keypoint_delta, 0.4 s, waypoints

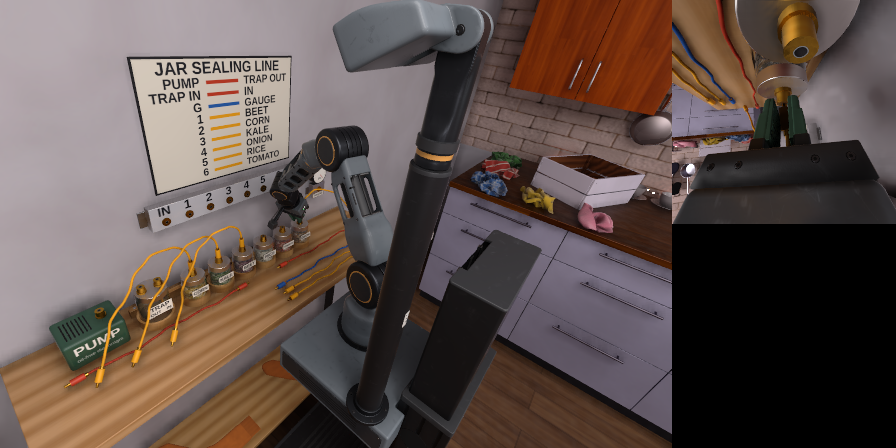R -76 629 1044, 23 84 49, -90 0 43, 13. Base. Camera 757, 5 53 85, 99 -10 0

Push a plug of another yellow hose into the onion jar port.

R500511501488501504512501492 B500500500
